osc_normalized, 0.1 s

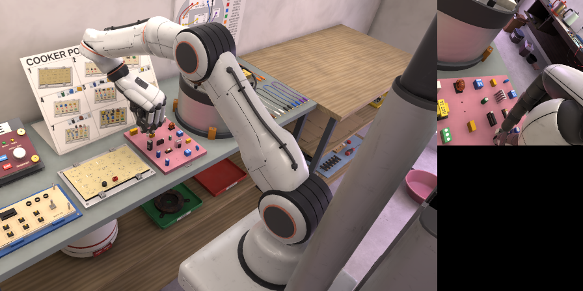R 624 -50 69, -8 4 -100, -77 -64 4, 0, tips 21 54 176, 23 79 178, 9 62 97, -14 58 87, -31 57 78. Base. Camera -111 488 780, 49 -60 -64, -69 -71 15

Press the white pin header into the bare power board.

[-0.025, 0.079, -0.001, -0.002, 0.002, 0.189, 1.00, 0.000, 0.000, 0.000, 0.000, 0.000, 0.000, 0.000, 0.000, 0.000, 0.000, 0.000, 0.000, 0.000, 0.000, 0.000, 0.000, 0.000, 0.000]
